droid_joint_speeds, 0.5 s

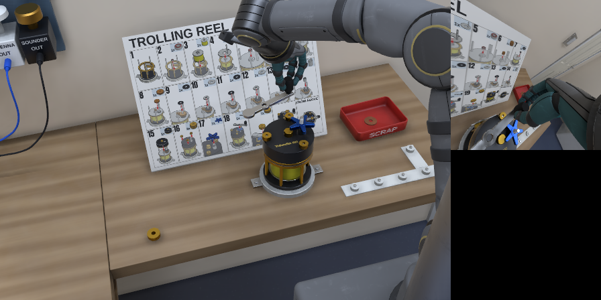R joints 9 29 41 90 -58 74 105, 532 82 1048, 1 1 -100, 54 -84 0, 14, tips 13 25 104, 20 52 105, 5 53 105. Torso joints 578. Base. Camera -220 350 1658, 70 -13 -70, -23 -97 -6

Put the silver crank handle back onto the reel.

[0.32, -0.24, -0.03, 0.36, 0.03, -0.47, -0.28, 1.00, 0.000, 0.000, 0.000, 0.000, 0.000, 0.000, 0.000, 0.000, 0.000, 0.000, 0.000, 0.000, 0.000]
